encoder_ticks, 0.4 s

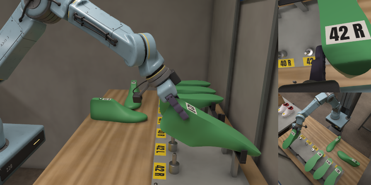R joints -9 37 -25 85 36 35 -52, 737 -52 201, 61 4 -79, 5 -100 -1, 66. Torso joints 477. Base. Camera 689 -705 433, -10 95 -29, 99 10 0
1940,2466,1762,3015,2463,2445,1458,66,477,0,0,2048

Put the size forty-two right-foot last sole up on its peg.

1917,2500,1721,2996,2376,2541,1495,57,478,0,0,2048
